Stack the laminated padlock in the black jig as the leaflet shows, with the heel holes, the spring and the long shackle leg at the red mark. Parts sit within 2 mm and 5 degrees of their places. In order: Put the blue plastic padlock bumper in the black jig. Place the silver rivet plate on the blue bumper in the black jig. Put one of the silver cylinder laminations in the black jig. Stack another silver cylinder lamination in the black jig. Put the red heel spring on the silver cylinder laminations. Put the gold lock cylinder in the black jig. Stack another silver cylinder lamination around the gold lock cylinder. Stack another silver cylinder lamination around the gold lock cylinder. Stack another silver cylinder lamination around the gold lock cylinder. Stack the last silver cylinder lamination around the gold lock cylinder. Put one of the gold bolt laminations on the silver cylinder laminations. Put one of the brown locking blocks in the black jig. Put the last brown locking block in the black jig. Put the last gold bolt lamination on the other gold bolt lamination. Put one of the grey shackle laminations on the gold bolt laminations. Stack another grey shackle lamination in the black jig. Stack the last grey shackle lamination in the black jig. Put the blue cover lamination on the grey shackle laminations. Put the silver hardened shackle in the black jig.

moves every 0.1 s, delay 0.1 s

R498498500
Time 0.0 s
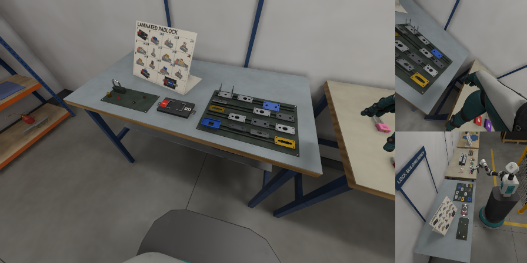C552 R614577308500600500527500596096t515488623i521606624m504606625r487607622l472604602e614591235

R498496500
R498491500e500493497
R498484499e498486498
R498477499e496481499
R498474499e495480502
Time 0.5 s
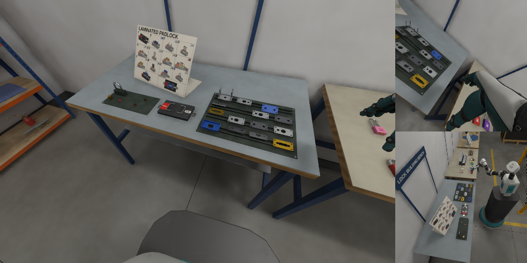C551 R614577310500600500527500596096t515488623i521606624m504606625r487607622l472604602e613592238

R499469500e494477506
R499469500e494477507
R498473500e495478503
R498475500e496479500
R499476500e497479499
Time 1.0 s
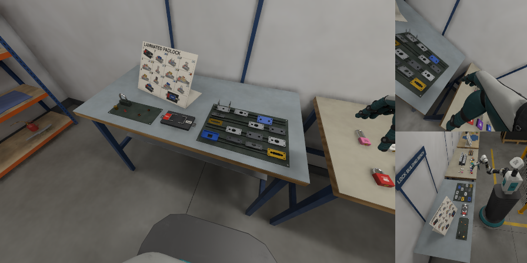C549 R615576314500600500527500596096t515488623i521606624m504606625r487607622l472604602e610594246

R499478500e498480497
R498478500e498479498
R498477501e498479498
R498477501e498478498
R498476500e499477496
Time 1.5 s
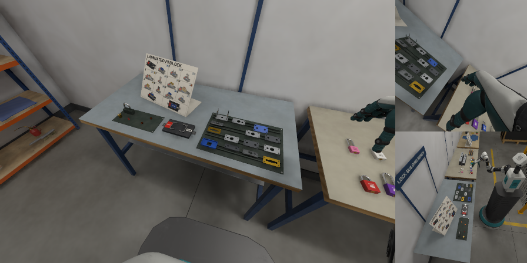C548 R616577317500600500527500596096t515488623i521606624m504606625r487607622l472604602e609596250

R498476500e500477496
R499477500e500477495
R499481500e501479492
R498486500e502484491
R498493500
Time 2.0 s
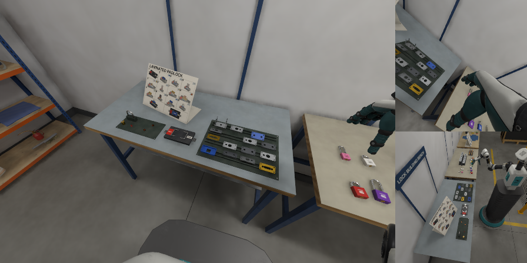C547 R616580318500600500527500596096t515488623i521606624m504606625r487607622l472604602e608597251

hold
hold
hold
hold
hold
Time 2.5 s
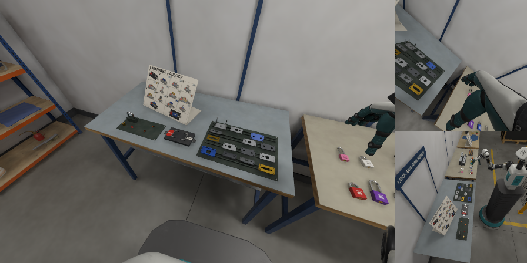C547 R616580318500600500527500596096t515488623i521606624m504606625r487607622l472604602e608598251

B500500502
B501502508
B501504518
B502507529
B503509540
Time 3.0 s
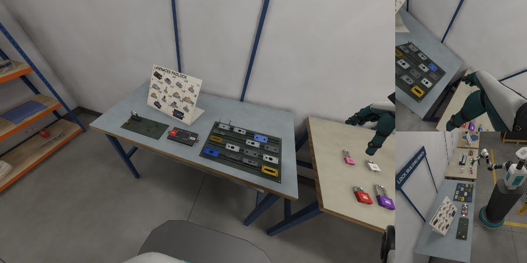C547 R616580318500600500527500596096t515488623i521606624m504606625r487607622l472604602e608598250

B503512550
B504514558
B504515566
B504516572
B504518576
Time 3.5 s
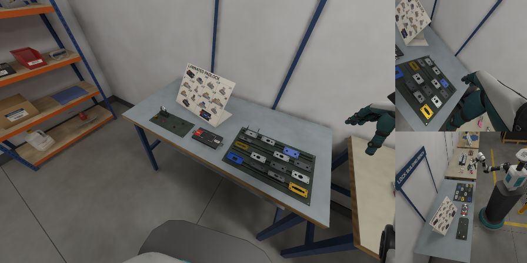C547 R616580318500600500527500596096t515488623i521606624m504606625r487607622l472604602e609598247

B505518578
B505518580
B505519581
B505518578
B504517574
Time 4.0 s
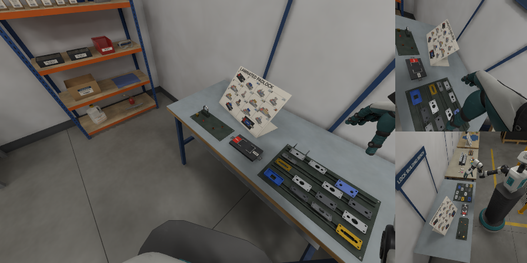C547 R616580318500600500527500596096t515488623i521606624m504606625r487607622l472604602e608598251

B504516569
B504515563
B504513556
B503511546
B502509537
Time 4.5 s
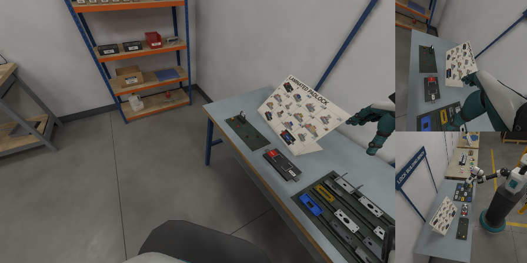C547 R617580318500600500527500596096t515488623i521606624m504606625r487607622l472604602e608597250

B502506526
B501503516
hold
hold
hold
